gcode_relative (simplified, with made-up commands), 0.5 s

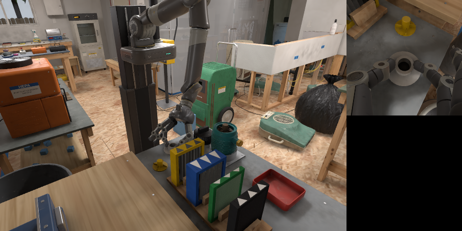R 555 -171 28, 34 -67 -66, -87 -48 4, 32, tips 0 -29 175, 30 95 176, 0 27 178, -30 97 176. Camera 1156 -592 536, -73 52 -45, 59 80 -4

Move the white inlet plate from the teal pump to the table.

G91 G1 X0.0 Y0.0 Z0.0 A0.0 B0.0 C0.0 S45.1
M100 (thumb) 0.0 -7.1 0.6
M100 (index) 0.0 17.4 -9.2
M100 (middle) 0.0 7.5 0.8
M100 (ring) 0.0 20.3 -12.0
